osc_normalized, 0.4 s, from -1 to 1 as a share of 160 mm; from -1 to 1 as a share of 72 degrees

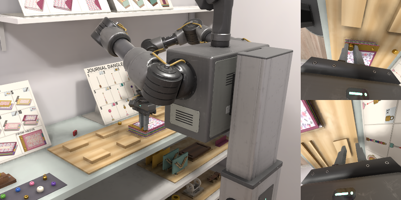R 611 -227 903, -1 0 -100, 100 4 -1, 29. L 425 -16 876, 0 0 -100, 100 -7 0, 17. Base. Camera -556 945 1466, 66 -68 -32, -71 -70 1

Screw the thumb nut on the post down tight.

[0.000, 0.000, 0.000, 0.000, 0.000, 0.000, 0.47, -0.001, 0.003, 0.000, 0.000, 0.000, -0.666, 0.77, 0.000, 0.000, 0.000]
